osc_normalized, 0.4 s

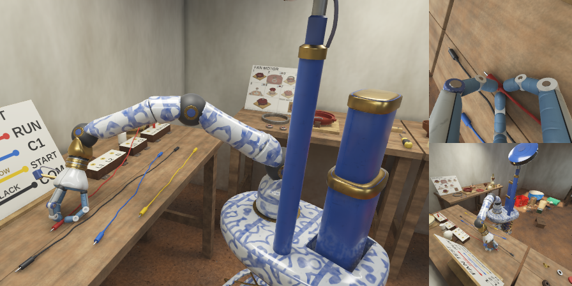R 394 574 8, -31 52 -80, 40 -69 -60, 13, tips 0 -13 133, 13 6 133, -13 7 133. Base. Camera -370 763 542, 64 -66 -39, -71 -70 3

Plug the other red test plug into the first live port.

[-0.002, 0.002, -0.011, 0.000, 0.000, 0.000, 0.93, 0.000, -0.015, 0.000, -0.033, -0.017, 0.001, 0.002, -0.003, -0.004, 0.000, 0.000, 0.000]
